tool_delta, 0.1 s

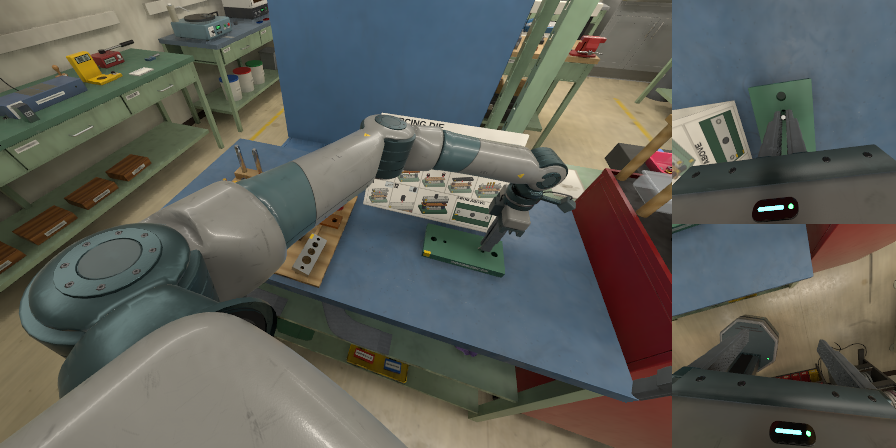R 466 409 17, 0 100 0, 74 0 -67, 128. L 423 585 438, 0 100 0, -33 0 -94, 9. Base. Head 42 48. Camera 641, 0 75 66, 100 0 0

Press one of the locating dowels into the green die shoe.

R500500500 L499500493500512500491 B500500500
